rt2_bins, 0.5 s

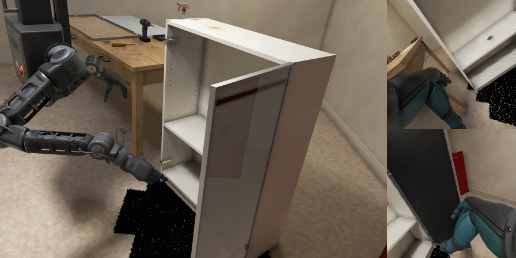R 191 -653 653, 74 5 -67, 9 -100 2, 41, tips 15 8 125, 15 85 126, 6 43 74, -10 40 66. L 345 49 643, 0 0 -100, -100 0 0, 96, tips 15 12 123, 21 -106 124, 4 -106 125, -13 -107 122. Base. Camera -274 -1396 1321, 56 68 -48, 80 -60 8

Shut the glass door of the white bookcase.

0 113 37 127 133 112 117 146 128 128 128 128 128 128 128 128 128 128 128 128 128 128 128 128 128 128 0 128 128 128 128 128 128 128 128 128 128 128 128 128 128 128
